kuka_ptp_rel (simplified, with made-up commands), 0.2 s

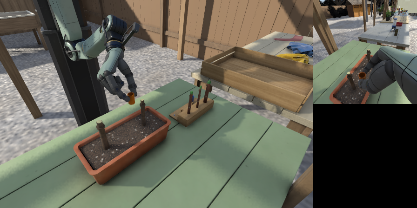R joints -25 0 121 -36 -83 93, 593 115 185, 55 29 -78, 46 -89 -1, 7, tips 19 37 148, 21 73 150, 8 54 76, -14 52 68. Torso joints 761. Camera 1048 -18 495, -71 37 -60, 46 89 0

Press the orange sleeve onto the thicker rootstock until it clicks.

PTP_REL {A1 7.36, A2 0.42, A3 2.31, A4 4.84, A5 1.16, A6 -6.73}
GRIP(0.0)
